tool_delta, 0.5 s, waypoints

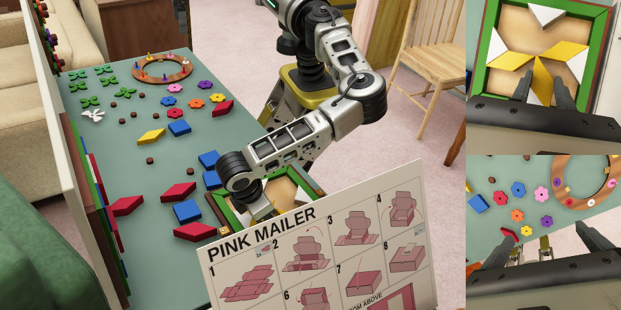R -172 480 1230, 0 100 0, -26 0 97, 110. L 77 672 578, 35 89 30, 45 12 -89, 38. Base. Camera 731, 0 65 76, 100 0 0

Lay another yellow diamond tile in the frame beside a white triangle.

R500500500 L501498502485500492462 B500500500
